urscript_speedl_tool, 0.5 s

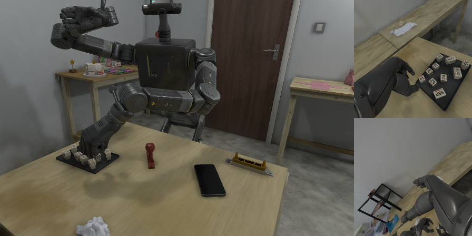R -316 -46 815, 38 13 -92, -92 -3 -39, 96, tips 15 -12 123, 21 106 124, 4 106 125, -13 107 122, -28 104 102. L -251 363 618, -18 95 24, 80 0 61, 15, tips 15 -26 124, 15 -68 125, 6 -43 74, -10 -40 66, -21 -39 59. Camera 439, 1 36 93, 100 -3 0

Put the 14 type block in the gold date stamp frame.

speedl(in_tool([0.000, 0.000, -0.001, 0.00, 0.00, 0.00]), a=5) # right
rq_move(0) # right
set_thumb([0.000, 0.000, 0.000]) # right
set_index([0.000, 0.000, 0.000]) # right
set_middle([0.000, 0.000, 0.000]) # right
set_ring([0.000, 0.000, 0.000]) # right
set_little([0.000, 0.000, 0.000]) # right
speedl(in_tool([0.022, -0.017, 0.063, 0.00, 0.00, 0.00]), a=5) # left
rq_move(215) # left
set_thumb([0.000, 0.000, 0.000]) # left
set_index([0.000, 0.000, 0.000]) # left
set_middle([0.000, 0.000, 0.000]) # left
set_ring([0.000, 0.000, 0.000]) # left
set_little([0.000, 0.000, 0.000]) # left
